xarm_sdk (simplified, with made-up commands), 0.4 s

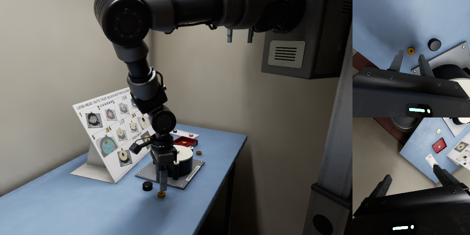R 457 -22 488, 0 0 -100, 0 100 0, 110. L 172 507 53, 0 0 -100, 98 -20 0, 40. Base. Camera -455 808 479, 84 -47 -29, -48 -88 2
right.set_servo_cartesian([456.6, -21.6, 487.9, -180.0, 0.0, -180.0])
right.set_gripper_position(850)
left.set_servo_cartesian([172.4, 506.6, 53.0, -179.8, -0.2, 78.2])
left.set_gripper_position(313)
base.move(0.0, 0.0, 0.0)

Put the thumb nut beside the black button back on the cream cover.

right.set_servo_cartesian([456.3, -21.5, 488.0, -180.0, 0.0, -179.9])
left.set_servo_cartesian([172.7, 506.1, 48.0, -179.8, -0.2, 78.0])
base.move(0.1, 0.0, 0.0)
